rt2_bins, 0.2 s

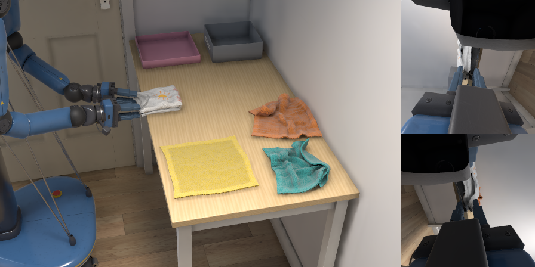R 457 -47 13, 98 16 -14, 14 3 99, 25. L 456 50 11, 98 -15 -14, -14 2 -99, 25. Base. Camera 367 -1657 1093, 16 79 -60, 98 -20 0

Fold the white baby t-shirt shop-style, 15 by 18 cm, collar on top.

0 128 128 128 128 128 128 195 127 128 128 128 128 128 195 128 128 128
